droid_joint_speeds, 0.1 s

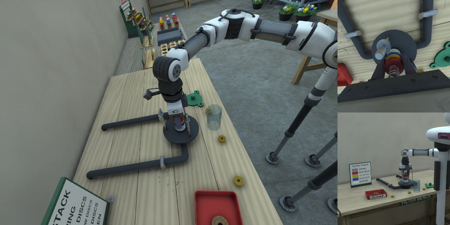R joints 30 101 -90 91 101 -90 48, 772 150 98, 0 0 -100, 21 -98 0, 41. Torso joints 569. Base. Camera 673 526 534, 23 -68 -70, -97 -14 -19

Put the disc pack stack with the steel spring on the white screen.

[0.00, 0.00, 0.00, 0.00, 0.00, 0.00, 0.00, 0.49, 0.000, 0.000, 0.000, 0.00]
